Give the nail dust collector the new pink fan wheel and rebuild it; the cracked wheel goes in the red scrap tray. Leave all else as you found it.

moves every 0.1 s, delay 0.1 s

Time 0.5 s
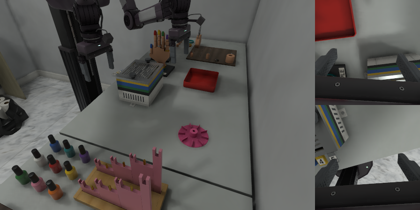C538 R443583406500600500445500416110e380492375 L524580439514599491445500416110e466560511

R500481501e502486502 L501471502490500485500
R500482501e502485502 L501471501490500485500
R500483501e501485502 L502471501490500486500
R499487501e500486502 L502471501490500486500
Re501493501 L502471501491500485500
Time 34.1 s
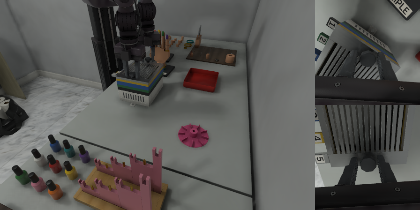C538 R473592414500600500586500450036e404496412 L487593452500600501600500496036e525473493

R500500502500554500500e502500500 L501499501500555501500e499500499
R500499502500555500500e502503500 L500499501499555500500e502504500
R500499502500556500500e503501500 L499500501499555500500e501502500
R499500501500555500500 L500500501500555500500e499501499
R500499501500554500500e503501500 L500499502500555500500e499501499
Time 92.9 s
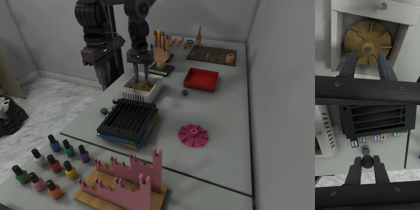C538 R452583388500600500465500406021e388484412 L480609433500600501404500527036e518502485

L500520501
L501514501
L501508502
L500503502
hold
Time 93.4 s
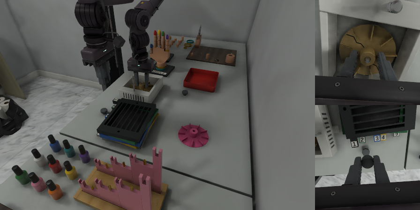C538 R452583388500600500465500406021e388484412 L480616433500600501404500527036e516507485

hold
L500499501500500500464
hold
hold
hold
hold
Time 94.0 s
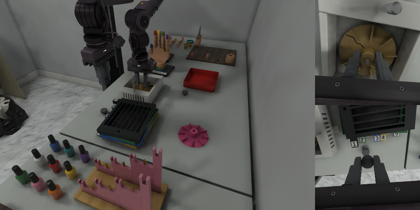C538 R452583388500600500465500406021e388484412 L480616433500600501404500527026e516507484

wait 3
L500488502
L500475502
L500467502
L500463502
L500457502
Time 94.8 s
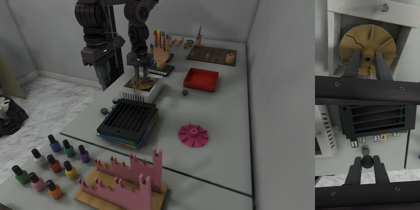C538 R452583388500600500465500406021e388484412 L480605433500600500404500527026e520500486

L501454502500500500500e506472503
L502460502
L504471503500499500500
L511483505500498500500
L520491507500497500500e510489508
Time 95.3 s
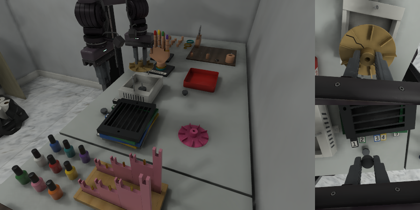C538 R452583388500600500465500406021e388484412 L481585434500600500403500526026e524489489

L533496512500495500500e517487514
L542498515500494500500e524491520
L548499517500493500500e527495524
L550499518500492500500e526498525
L550499517500492500500e524498526
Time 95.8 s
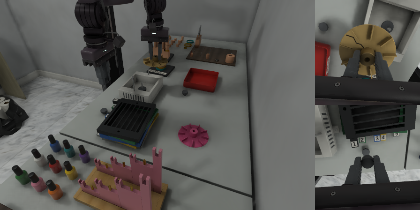C538 R452583388500600500465500406021e388484412 L502584440500600500401500515026e538484500

L550500517500492500500
L549500517500492500500
L549499517500493500500
L550499518500493499500
L550500518500492499500
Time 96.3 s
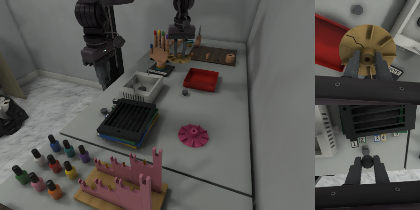C538 R452583388500600500465500406021e388484412 L529584449500600500400500501026e549484516

L549503517500492500500
L546508516500493500500
L539518514500494500500
L530529511500495500500
L518537506500497499500
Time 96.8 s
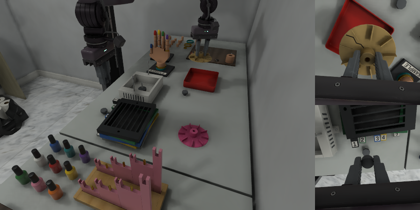C538 R452583388500600500465500406021e388484412 L554590457499600500401499487026e553489524

L508539503e497521488
L502534502e495516487
L500526501
L499514501
L499504502
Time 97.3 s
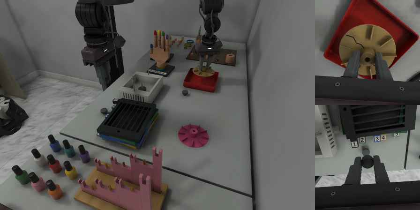C538 R452583388500600500465500406021e388484412 L558608458500600501401500486026e552497520

hold
hold
hold
hold
L499499500
hold
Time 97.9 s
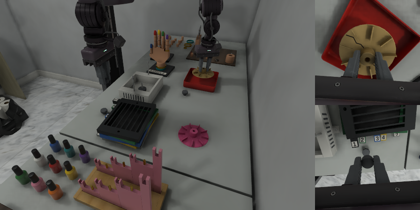C538 R452583388500600500465500406021e388484412 L558609458500600500401500486026e552497520

L498499500
hold
hold
hold
L499509501
L499520501
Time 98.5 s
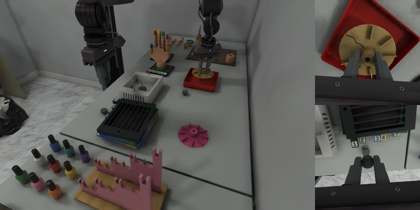C538 R452583388500600500465500406021e388484412 L558609457500600500401500486026e551498519

L499525501
L499523501
L499517501
L499510501500500500510
L499504501
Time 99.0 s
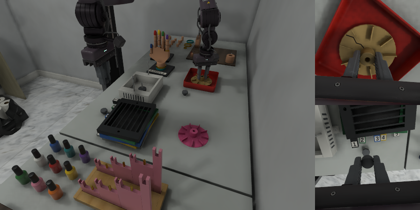C538 R452583388500600500465500406021e388484412 L557621457500600501401500486026e549505516

hold
hold
hold
hold
L500497502
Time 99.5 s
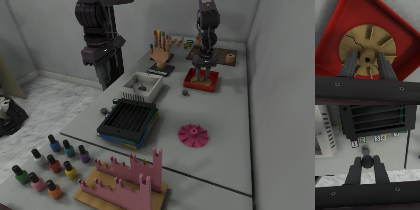C538 R452583388500600500465500406021e388484412 L557622457500600501401500486036e549506516

L499485502
L499471501
L500457501e506476507
L500449501e506471508
L503446499500499500500e504471508
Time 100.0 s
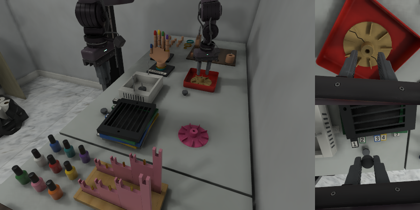C538 R452583388500600500465500406021e388484412 L557607457500600500401500486036e552495521

L508448497e501474505
L521457492500498500500
L532468487500497500500
L532482486500497501500
L526493489500497500500
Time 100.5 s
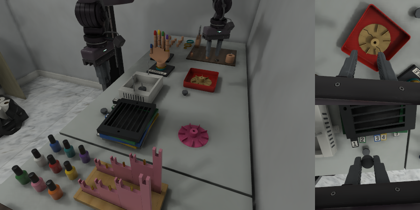C538 R452583388500600500465500406021e388484412 L568585453500600500402500482036e551487519

L514498495
hold
L499499502
hold
B500499499
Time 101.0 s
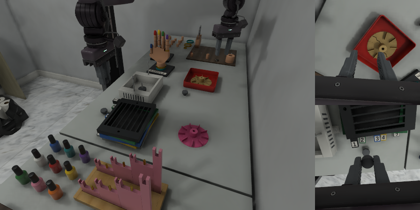C538 R452583388500600500465500406021e388484412 L573584450500600500402500480036e550487517

B505497494
B512493483
B521488471
B528483460
B534479452
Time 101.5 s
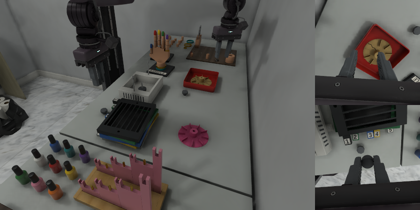C538 R444582380500600500459500409021e379484406 L569584435500600500401500486036e548488497

B537476447
B538476446
B537476446
B535478449
B530481456
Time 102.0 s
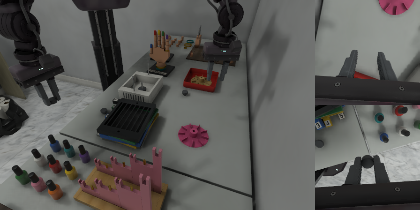C538 R412583355500600500442500419021e353484395 L545584383500600500400500506036e539487450

B524485465
B517490476
B509495488
hold
hold
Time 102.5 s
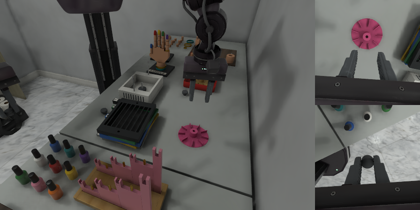C538 R394583345501600500434501425021e343484392 L530584360500600500401500516036e533487432

hold
hold
hold
hold
hold
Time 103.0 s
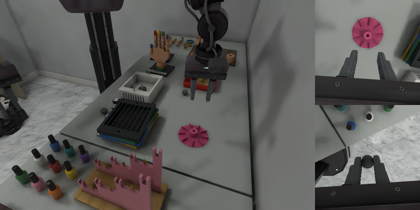C538 R395583346500600500434500425021e344484392 L531584361500600500401500516036e532487432

hold
hold
L500500502
L500504501
L501509502
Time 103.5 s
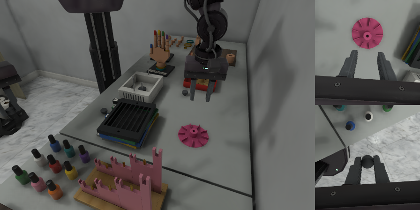C538 R395583346500600500434500425021e344484392 L531584361500600500401500516036e532488432

L501519502
L500528502
L499533502
L500533501
L500528501
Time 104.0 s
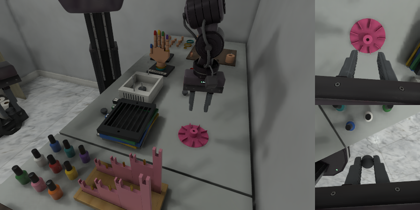C538 R395583346500600500434500425021e344484392 L531598361500600500401500516036e530497429

L500520502
L499510502
hold
hold
L500499502
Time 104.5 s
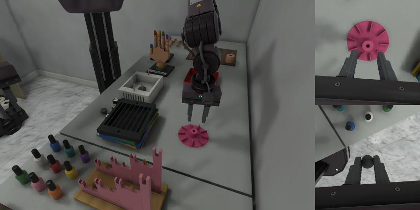C538 R395583346500600500434500425021e344484392 L531606361500600500401500516036e529500428

L500501502
L499512503
L499524504
L500530504
L499530502
L499523502
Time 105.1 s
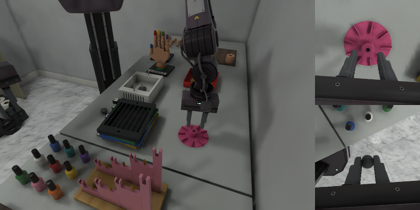C538 R395583346500600500434500425021e344484392 L531617362500600500401500516036e524509427

L499514502
L500506502
hold
hold
L500498502500500500464
